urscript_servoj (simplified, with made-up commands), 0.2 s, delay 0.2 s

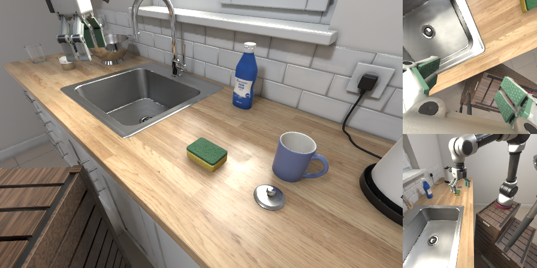R joints -76 8 99 -1 72 74, 446 365 1144, 1 0 -100, 3 -100 0, 112. Camera 708 -199 1297, 4 80 -60, 100 -5 0
servoj([-1.3267, 0.1479, 1.7239, -0.0137, 1.2615, 1.2981])
rq_move(0)

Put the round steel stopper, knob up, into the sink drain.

servoj([-1.1615, 0.0918, 1.8610, -0.0726, 1.1229, 1.0373])
rq_move(41)
